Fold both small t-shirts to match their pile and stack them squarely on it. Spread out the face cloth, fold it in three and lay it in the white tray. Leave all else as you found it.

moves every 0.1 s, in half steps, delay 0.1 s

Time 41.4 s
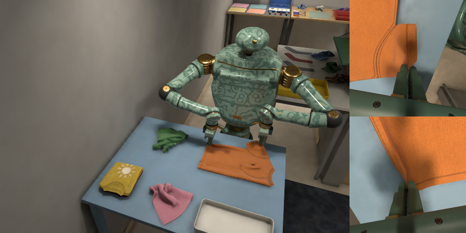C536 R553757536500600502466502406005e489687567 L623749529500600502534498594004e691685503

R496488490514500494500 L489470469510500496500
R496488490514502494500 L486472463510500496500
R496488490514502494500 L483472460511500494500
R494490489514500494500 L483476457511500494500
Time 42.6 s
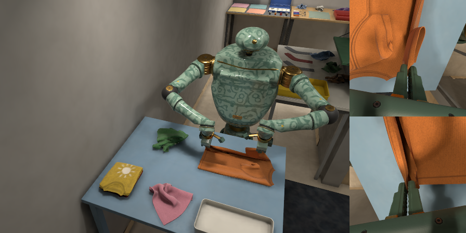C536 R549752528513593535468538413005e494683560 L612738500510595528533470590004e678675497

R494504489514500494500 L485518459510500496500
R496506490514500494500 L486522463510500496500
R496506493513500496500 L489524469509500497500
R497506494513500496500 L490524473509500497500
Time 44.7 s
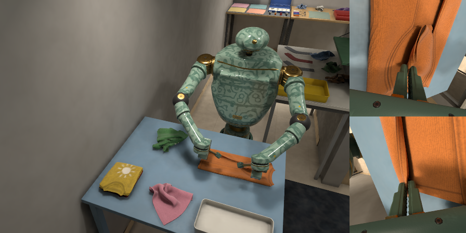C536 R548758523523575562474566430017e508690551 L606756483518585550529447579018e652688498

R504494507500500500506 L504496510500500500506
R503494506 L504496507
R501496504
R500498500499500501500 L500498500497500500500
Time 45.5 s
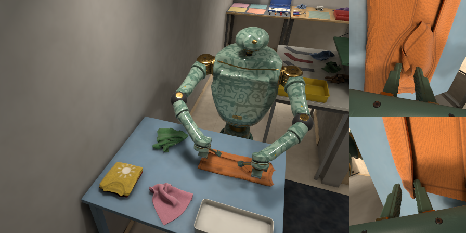C536 R548757524522578559473563427024e506689552 L606756483517587547530450581024e654687497

R494500483480500508500 L493500479480500508500
R492500480479500510500 L492500477477500508500
R492500480476500510500 L490500476477500508500
R493500479474500508500 L490500479479500510500
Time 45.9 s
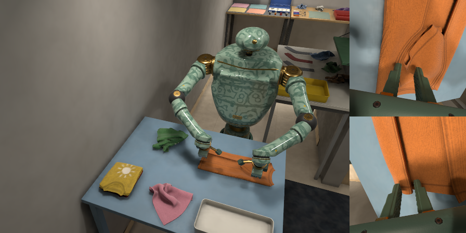C536 R546757519516588545470548418024e502687554 L604756478511594531533467589024e659686497

R492502480476500510500 L492500480479500510500
R493502482476500510500 L493500482479500507500
R493500484477500508500 L493500484482500507500
R494500489482500507500 L496500487484500507500
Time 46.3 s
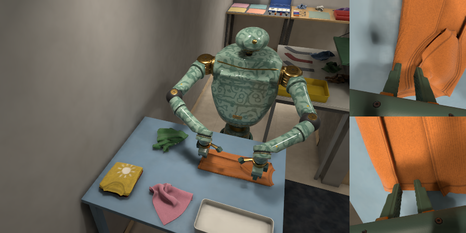C536 R545758515511595530467532411024e500686556 L603756474506598517534482592024e663686497

R494498491484500507500 L499498493487500504500
R496492496486500506500 L500492497491500503500
R494484500487500504504 L500484500494500503504
R489472503489500506500 L500474503494500503500
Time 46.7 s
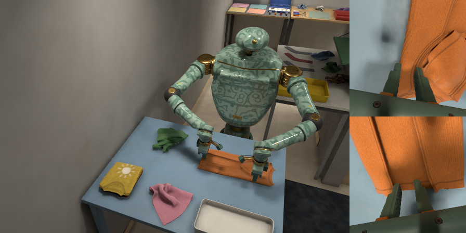C536 R544757513506598517466519408024e497685558 L602756472503600508534492594024e666686497

R487460504490500504504 L501464504496500501504
R486452506490500504500 L503456503496500501500
R484448507490500504504 L500450503496500501503
R483446508490500504500 L501448504496500501500
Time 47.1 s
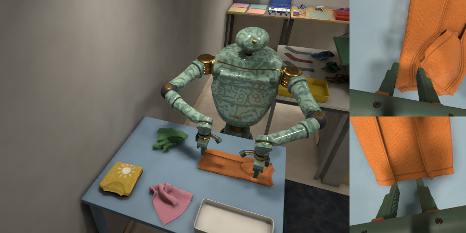C536 R540748513503600508465508407036e490678563 L602747472501600503535497594036e670681496

R483446508491500503503 L501450504497500500503
R486450506494500503500 L501454504499500501500
R489458506494500503500 L500460503499500501500
R491470506 L501470501
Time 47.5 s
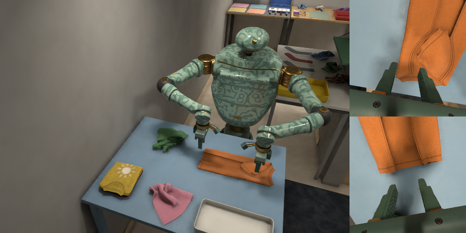C536 R537736515500600501465501406039e486672566 L602736473500600501535499594038e672675496

R494480503499500501500 L501480501
R497490500 L500490500
R499496501
hold
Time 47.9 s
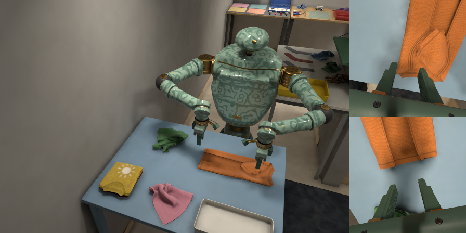C536 R536733515500600499465499406039e486670567 L603733473500600500534500594038e672673495

hold
B500500499
B503499490
B508497476
B511496467
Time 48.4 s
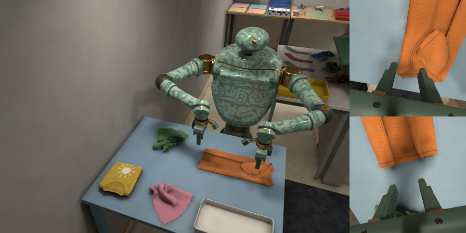C536 R535733516499600500464499407039e485670568 L601733473500600501536500593038e670673494

B511496468
B507497479
hold
hold
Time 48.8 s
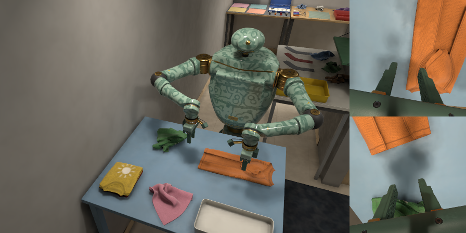C536 R523733519500600500456500410039e478670576 L585733471501600501544499590038e656673486

hold
R500500500
hold
hold
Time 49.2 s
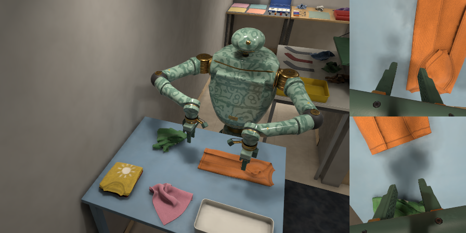C536 R523733519500600500456500410039e478670576 L585733471500600501544499590038e656673486

hold
hold
hold
R501500501500502500500 L499500501500502500500
R504500501500506500500 L497500503500504500500
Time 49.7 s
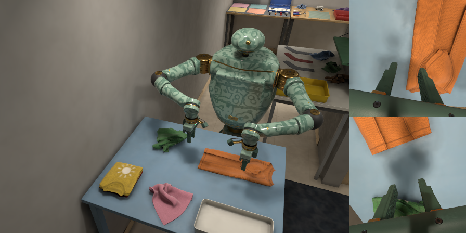C536 R523733519500600500456500410039e478670576 L585733471500600501544499590038e656673486

R507500504500510500500 L493500507500508500500
R508502506500512500500 L489500508500512500500
R511504506500516500500 L486502508500516500500
R514504506500522500500 L482502510500518500500
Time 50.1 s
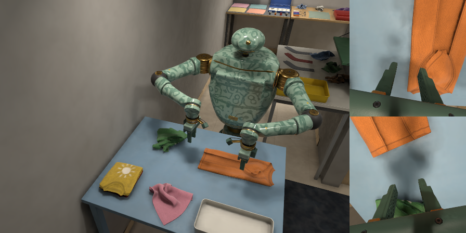C536 R524733520500600500450500413039e479670576 L584733472500600501549499587038e655674486

R516504507500524500500 L479502513499520501500
R518506507500526500500 L477502514499524501500
R520506509500530500500 L476504515500526500500
R520506509500532500500 L474506517500528500500
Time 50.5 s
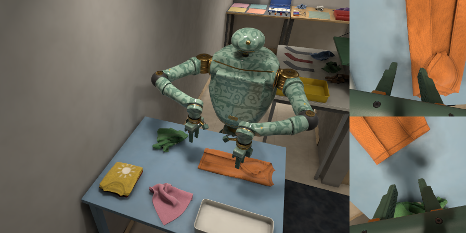C536 R528735521499600500435500424039e480669574 L579734474500600500563500578038e651675486

R521508507500532500500 L473506518500530500500
R523508509500534500497 L470506518500530500500
R523508509500534500500 L467506518499532501500
R521510510500534500500 L469506520499532501500
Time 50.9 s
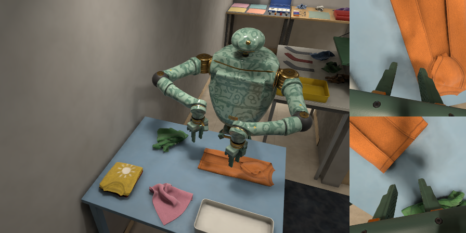C536 R532736523499600500418499443036e481668572 L573735478501600501578499562038e645678487

R521510510499534499500 L469506520500532500500
R523508509499534499500 L469506520501532501497
R521510507500534500500 L469508520501530501500
R521510507500532500500 L467508518499530501500
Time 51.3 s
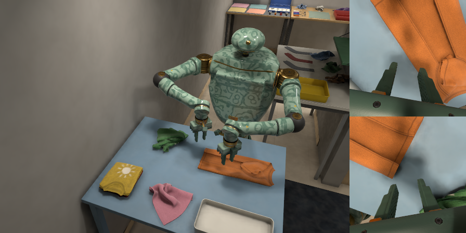C536 R537739525500600500406500467036e482668570 L566737482500600501591499540036e638680489

R520510506500530500500 L467508518499530501500
R517510506500528500500 L470508518500528500500
R514510506500526500500 L473508518500526500500
R513510504499522499500 L473510518499524501500
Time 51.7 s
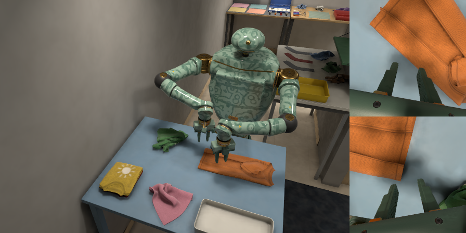C536 R541741526499600500400499490036e485668567 L558739485500600501598499519035e631683491

R513512502500520497500 L472512517499522501500
R511514503500520497500 L469514517500522500500
R511518503499520499500 L467518515500524497500
R511520503500520497500 L466522517500524497500
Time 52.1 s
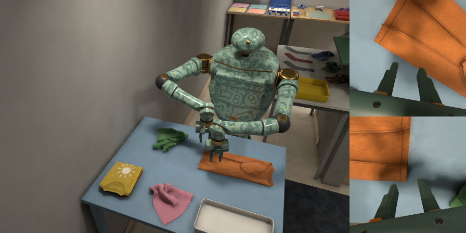C536 R544744527501600500400501507036e486669566 L552742489501600500600499501035e624685494

R510520501499518496500 L466526517499524499500
R510520501499518496500 L465526515497524497500
R510520501499518496500 L466526517499522496500
R510520501499516496500 L467526515499520496500
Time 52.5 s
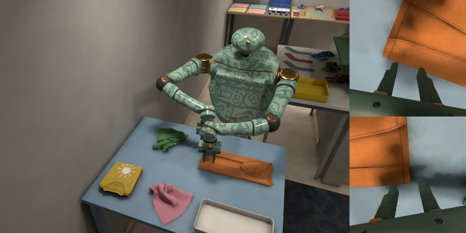C536 R546749527503600499402503522036e486672566 L544748492504600500598496482035e615688500

R507518501499512496500 L472522511497518497500
R507514501499510496500 L477518508499514499500
R504510501499508499500 L484514507499510499500
R503506500500506500500 L489508506497508500500
